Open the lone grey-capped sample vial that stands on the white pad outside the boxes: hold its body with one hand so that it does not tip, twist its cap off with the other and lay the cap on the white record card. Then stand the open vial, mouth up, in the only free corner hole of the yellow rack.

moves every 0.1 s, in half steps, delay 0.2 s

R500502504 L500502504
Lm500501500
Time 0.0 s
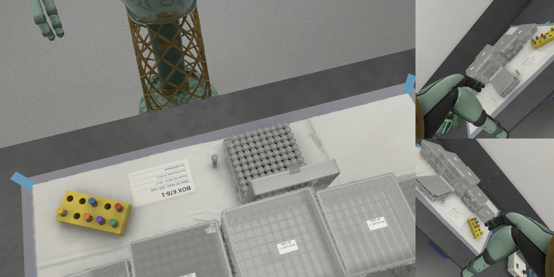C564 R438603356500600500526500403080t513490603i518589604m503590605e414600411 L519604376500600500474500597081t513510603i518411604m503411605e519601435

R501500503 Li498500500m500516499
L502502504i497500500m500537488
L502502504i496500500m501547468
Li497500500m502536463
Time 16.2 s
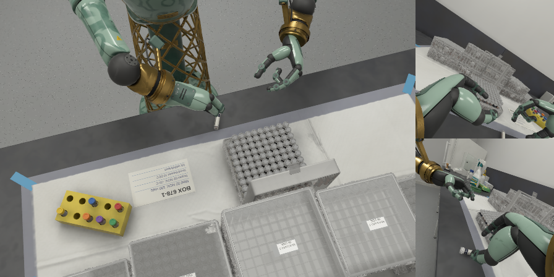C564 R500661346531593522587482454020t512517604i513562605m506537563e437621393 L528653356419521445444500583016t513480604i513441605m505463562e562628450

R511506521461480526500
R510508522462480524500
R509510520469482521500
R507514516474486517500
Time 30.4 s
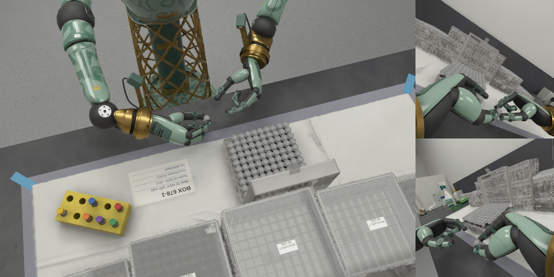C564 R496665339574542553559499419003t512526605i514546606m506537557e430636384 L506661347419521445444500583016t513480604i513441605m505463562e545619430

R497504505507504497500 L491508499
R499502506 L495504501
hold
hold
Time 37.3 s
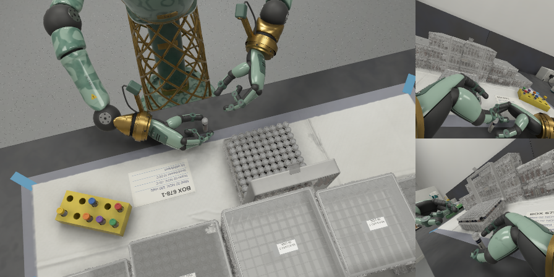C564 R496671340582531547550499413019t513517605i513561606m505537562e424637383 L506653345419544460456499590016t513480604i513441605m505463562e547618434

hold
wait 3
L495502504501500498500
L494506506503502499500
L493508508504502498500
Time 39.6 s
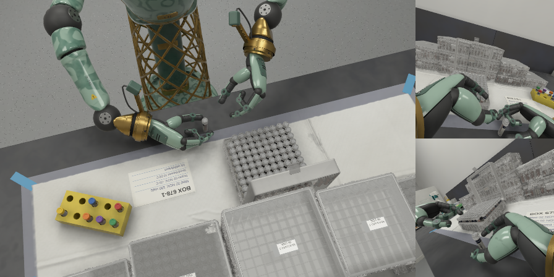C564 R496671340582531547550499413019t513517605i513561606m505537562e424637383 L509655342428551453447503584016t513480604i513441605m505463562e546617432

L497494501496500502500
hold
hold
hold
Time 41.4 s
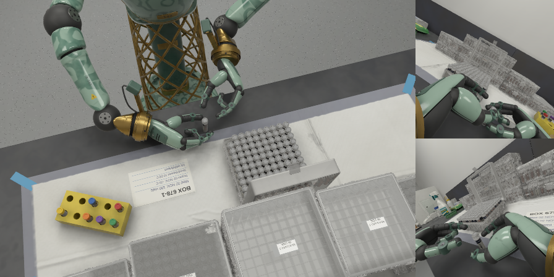C564 R495671339582531547550499413019t513517605i513561606m505537562e424637383 L500663345441523423421500561016t513480604i513441605m505463562e544628422

L494506494
L497504498
L498502499
hold
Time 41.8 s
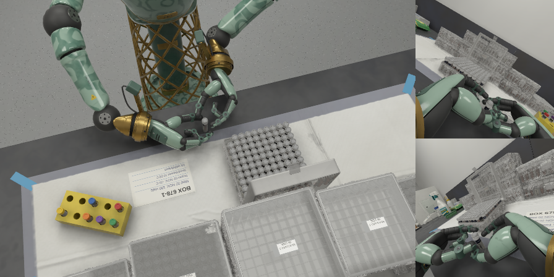C564 R495671339582531547550499413019t513517605i513561606m505537562e424637383 L497666342441521422420500560016t513480604i513441605m505463562e540631418

hold
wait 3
L503498502
hold
hold
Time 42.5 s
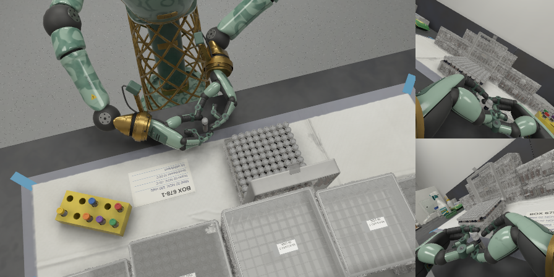C564 R495671339582531548550499413019t513517605i513561606m505537562e424637383 L497667341441521422420500560016t513480604i513441605m505463562e540632418

L500500504499498502500t500499500
Lt500496500i499503500
hold
Lt500496500i500503500
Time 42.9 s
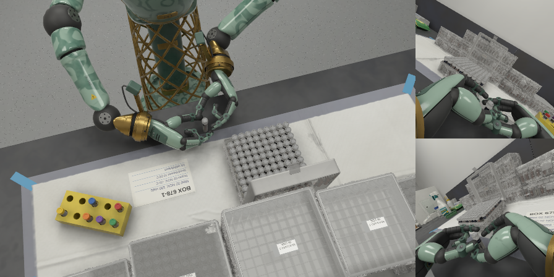C564 R495671339582531547550499413019t513517605i513561606m505537562e424637383 L497667341442521422420500560016t513480604i513441605m505463562e540632418

Lt500497500i500504500
Lt500497500
Li500504500
Lt500497500i500504500
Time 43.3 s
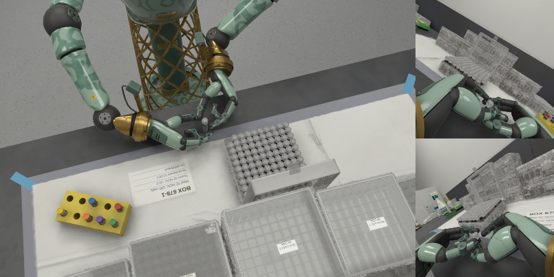C564 R495671339582531547550499413019t513517605i513561606m505537562e424637383 L497667341442521421420500559009t513475604i513445605m505463562e540632418

Lt500497500
Lt500497500i501504500
Lt500497500i501504500
Lt500501500i500501500
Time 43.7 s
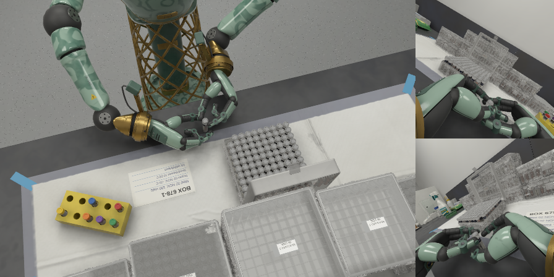C564 R495671339582531547550499413019t513517605i513561606m505537562e424637383 L497667341442521421420500559004t513472604i513448605m505463562e540632418

Lt500496499i500503499m500500499
Lt501492497i501507497m500500497
Lt501491497i501508497
Lt501491497m500500497
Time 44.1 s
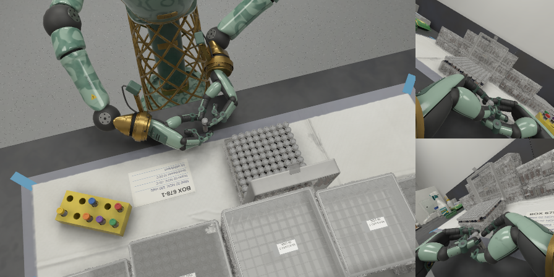C564 R495671339582531547550499413019t513517605i513561606m505537562e424637383 L497667341442521421420500559003t513472604i513450605m505463562e540632418

Li501508498m500500497
hold
Lm500500497
hold
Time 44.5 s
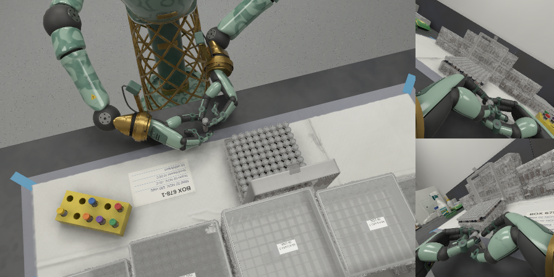C564 R495671339582531547550499413019t513517605i513561606m505537562e424637383 L497667341442521421420500559002t513471604i513450605m506463558e540632418

L498500503500502500500
L501500503500508500500m500500498
L502500501500516500500
L503498499499522502500
L502500501499526502500m500499498
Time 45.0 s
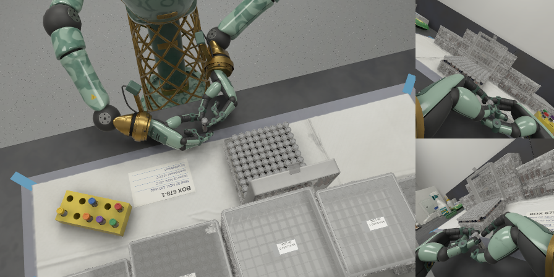C564 R495671339582531547550499413019t513517605i513561606m505537562e424637383 L497667341440521423421500562002t513471604i513450605m506463555e541632418

L503500502500526500500
L503500502500522500500
L502500501500512500500
hold
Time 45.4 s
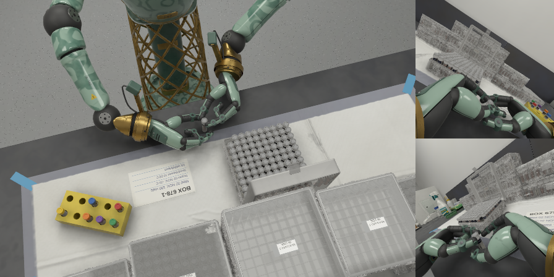C564 R496671339582531547550499413019t513517605i513561606m505537562e424637383 L497667341425520437435500576002t513471604i513450605m506462553e547635422

hold
hold
hold
R500500504499500502500t500506500i500494500
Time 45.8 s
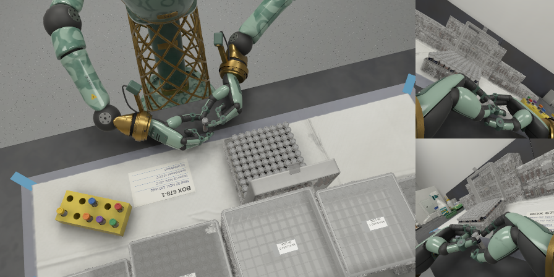C564 R496671340582531547550499413019t513517605i513561606m505537562e424637383 L497667341423520439438500578002t513471604i513450605m506462553e548635423

R500500507501500503500
Rt500506500i500494500
Rt500505500i500494500
Rt500504500i500494500
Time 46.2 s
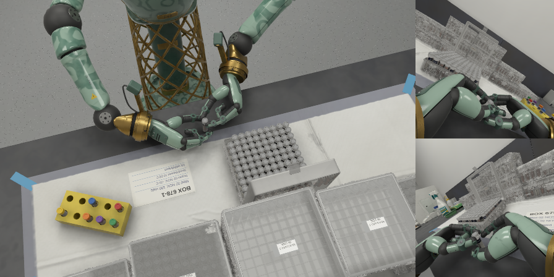C564 R496671340582532548550500413013t513521605i513558606m505537562e424636383 L497667341423520439438500578002t513471604i513450605m506462553e548635423

Rt499505500i500493500
Rt500505500i501493500
Rt500505500i501493500
Rt500506500
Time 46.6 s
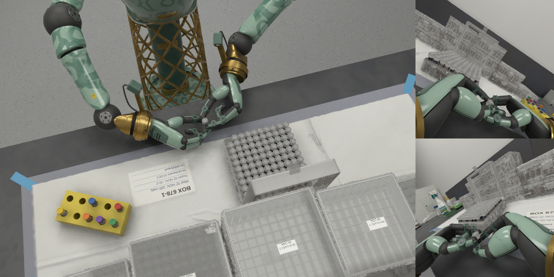C564 R496671340582532548550500413003t513527605i513550606m505537562e424636383 L497667341423520439438500578002t513471604i513450605m506462553e548635423

Rt500504499i500494498
Rt501508497i502490496m500500498
Rt501510496i502488495m500500497
R498500503i502489496
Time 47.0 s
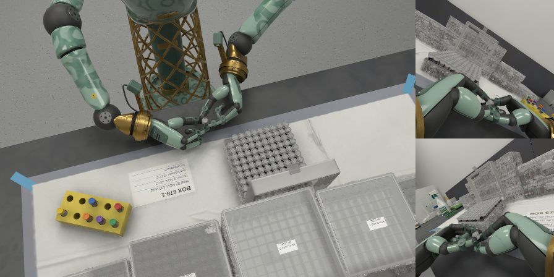C564 R496671340582532548550500413001t513529606i513548607m505537562e424636383 L497667341423520439438500578002t513471604i513450605m506462553e548635423

Ri501490496m500500497
Rt501508497i501492497
Rt501506498i501493498m500500497
hold
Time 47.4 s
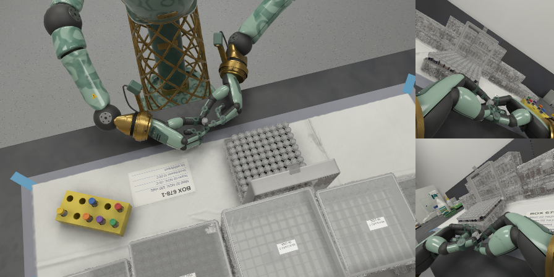C564 R496671340582532548550500413000t513530605i514546606m505537559e425636383 L497667341423520439438500578002t513471604i513450605m506462553e548635423

Rm500500498
Ri501493497m500500498
hold
hold
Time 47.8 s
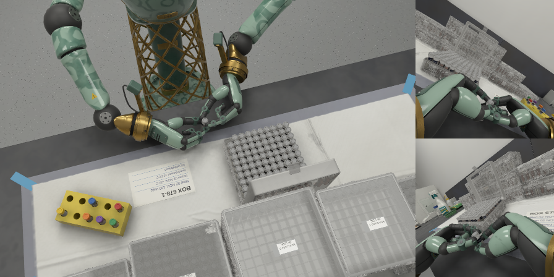C564 R496671340582532548550500413000t513529604i514547606m505537556e424636383 L497667341423520439438500578002t513471604i513450605m506462553e548635423

Rt500506498
hold
hold
hold
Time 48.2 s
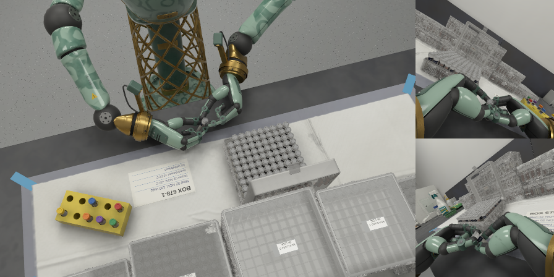C564 R496671340582532548550500413000t513532604i514544605m505537555e424636383 L497667341423520439438499578002t513471604i513450605m506462553e548635423

Lt500493498i502509497
hold
hold
hold
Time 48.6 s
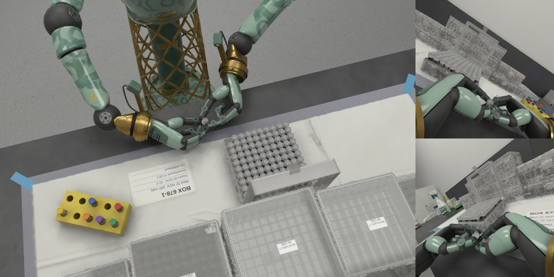C564 R496671340582532548550500413000t513532604i514544605m505537555e424636383 L497667341423520439438500578002t513471604i514451605m506462553e548635423

hold
Rt501504499i501496499
Rt500502500i500498500
Rt500499500i500501500
Rt500498500i500502500
